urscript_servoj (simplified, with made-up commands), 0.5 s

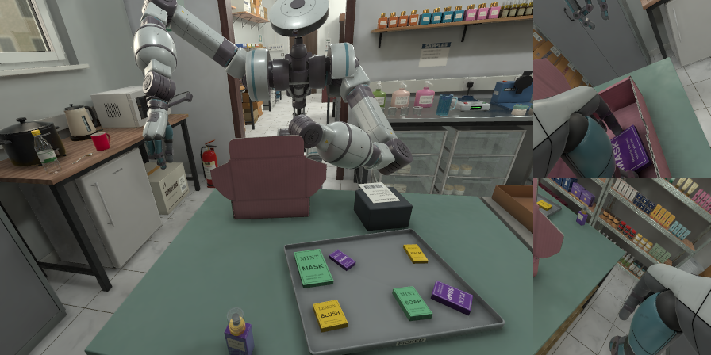R joints 16 133 -9 120 78 -18 58, 657 -450 170, 0 0 -100, 100 0 0, 16, tips 21 33 153, 23 83 155, 9 54 93. L joints 79 20 -49 106 62 -81 -12, 662 -106 32, -1 0 -100, -26 97 0, 42, tips 22 -15 153, 22 -99 154, 9 -56 79. Torso joints 365. Base. Camera 1409 -10 479, -89 -12 -45, -10 99 -7
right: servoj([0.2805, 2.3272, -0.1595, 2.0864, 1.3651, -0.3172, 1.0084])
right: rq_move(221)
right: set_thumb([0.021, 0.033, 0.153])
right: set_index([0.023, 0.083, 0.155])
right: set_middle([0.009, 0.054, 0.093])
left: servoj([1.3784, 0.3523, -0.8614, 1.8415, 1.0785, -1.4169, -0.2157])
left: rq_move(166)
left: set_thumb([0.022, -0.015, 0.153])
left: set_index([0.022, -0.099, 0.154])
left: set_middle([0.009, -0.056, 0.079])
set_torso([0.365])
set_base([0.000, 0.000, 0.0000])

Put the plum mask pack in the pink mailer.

right: rq_move(222)
right: set_index([0.022, 0.084, 0.155])
right: set_middle([0.009, 0.055, 0.093])
left: servoj([1.3722, 0.3534, -0.8637, 1.8401, 1.0733, -1.4094, -0.2201])
left: rq_move(156)
left: set_thumb([0.021, -0.012, 0.153])
left: set_index([0.021, -0.102, 0.155])
left: set_middle([0.009, -0.056, 0.078])
